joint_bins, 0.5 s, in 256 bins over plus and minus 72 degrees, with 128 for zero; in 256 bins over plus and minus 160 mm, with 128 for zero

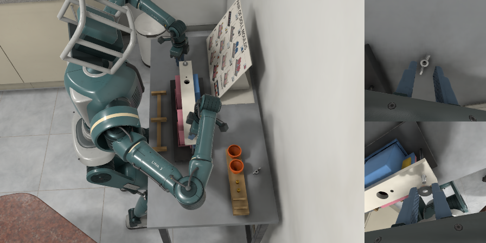R joints 88 60 -80 126 -67 96 -86, 302 -194 194, -28 14 -95, -43 -90 0, 23. L joints 87 70 -106 119 -101 74 14, 372 302 47, 0 0 -100, 60 80 0, 29. Torso joints 359. Base. Camera 149 -899 1378, 9 54 -84, 97 -24 -5

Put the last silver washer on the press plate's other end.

130 128 124 128 127 126 127 1 128 128 128 128 128 128 128 66 128 128 128 128
